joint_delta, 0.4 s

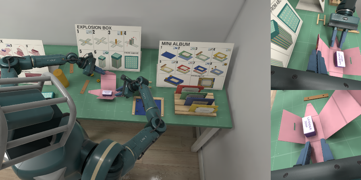R joints 58 18 -70 60 -72 69 -82, 497 18 17, -24 72 -65, 95 32 0, 26. L joints 84 51 -103 91 -56 32 -58, 548 137 103, 30 -70 -65, -94 -32 -9, 0. Torso joints 382. Base. Camera -4 -377 1056, 46 24 -85, 43 -90 -3

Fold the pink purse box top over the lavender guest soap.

R497500496501494494503500 L574516377598273328627499 B500500500
